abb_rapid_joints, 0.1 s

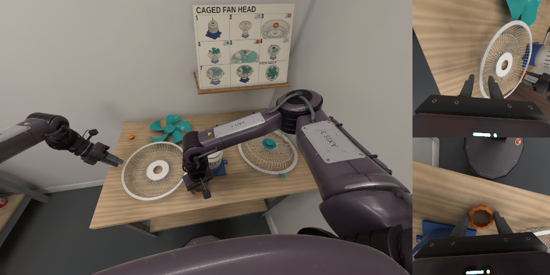R joints 89 16 -111 106 -70 -7 -19, 369 -21 24, 0 0 -100, -31 95 0, 57. L joints 91 52 -114 62 -68 46 92, 525 333 74, -10 -57 -82, -15 -80 58, 32. Torso joints 742. Base. Head -10 49. Camera 134 -11 630, 65 -11 -75, -17 -99 0
T_ROB_R: MoveAbsJ [88.9,16.0,-110.9,106.4,-70.0,-7.0,-18.5], vmax, fine, tool0;
T_ROB_R: g_MoveTo 56.9;
T_ROB_L: MoveAbsJ [90.7,52.5,-113.7,62.3,-67.9,46.0,91.7], vmax, fine, tool0;
T_ROB_L: g_MoveTo 31.7;
Set_torso [741.7];
Set_base [0.0,0.0,0.0];
Set_head [-9.9,48.8];

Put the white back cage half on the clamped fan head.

T_ROB_R: MoveAbsJ [93.9,20.9,-111.0,115.3,-70.3,-5.0,-21.1], vmax, fine, tool0;
T_ROB_R: g_MoveTo 47.1;
T_ROB_L: MoveAbsJ [86.4,51.9,-111.7,63.2,-64.0,43.8,94.1], vmax, fine, tool0;
Set_torso [746.1];
